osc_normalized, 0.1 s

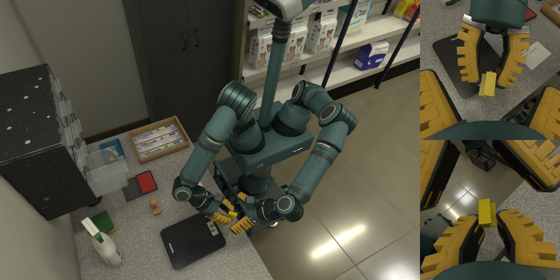R 380 -401 1077, 51 61 -60, 76 -64 -1, 17. L 395 -380 1099, -53 -63 -57, -76 64 0, 87. Camera 758 -653 1990, -59 29 -75, 44 90 0

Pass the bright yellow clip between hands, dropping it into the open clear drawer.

[-0.019, -0.025, 0.028, 0.000, 0.000, 0.000, 0.72, 0.017, 0.020, 0.016, 0.000, 0.000, 0.000, -1.00]
